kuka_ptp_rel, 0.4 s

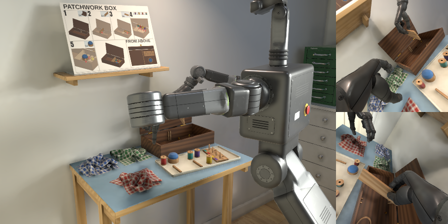R joints 72 37 -61 91 77 -70 -5, 538 -115 206, 0 0 -100, 61 79 -1, 0, tips 16 41 124, 23 56 126, 4 55 125, -10 43 56, -22 42 51. L joints 94 67 -110 122 46 -23 42, 462 177 171, 26 -21 -94, -73 60 -34, 73, tips 15 -2 125, 24 -90 126, 6 -91 125, -10 -40 66, -21 -39 60. Torso joints 321. Base. Camera -393 1082 604, 62 -74 -26, -77 -64 -2

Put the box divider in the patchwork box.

R: PTP_REL {A1 -1.67, A2 -3.34, A3 0.72, A4 -12.02, A5 7.81, A6 -0.25, A7 -22.34}
R: SET_index({index_x 0.5, index_y 0.3, index_z 0.6})
L: PTP_REL {A1 -0.01, A2 0.05, A3 0.02, A4 0.07, A5 -0.04, A6 -0.03, A7 0.02}
L: GRIP(73.3)
